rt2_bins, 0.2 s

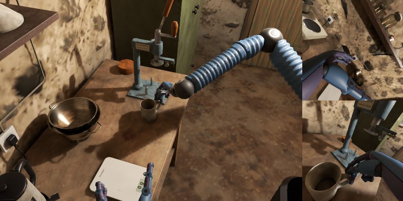R 843 -326 963, 41 4 -91, 39 -91 13, 0, tips 20 44 143, 26 52 145, 4 23 126, -9 32 67. L 735 308 1283, 56 -82 7, -79 -51 33, 116, tips 15 27 139, 23 -111 142, 6 -111 142, -11 -111 137. Camera 566 615 1864, 23 -70 -68, -95 -32 1

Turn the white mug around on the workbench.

0 124 126 124 134 116 128 255 127 122 129 129 131 129 128 130 129 128 128 127 128 128 128 128 128 128 0 128 128 128 128 128 128 128 128 128 128 128 128
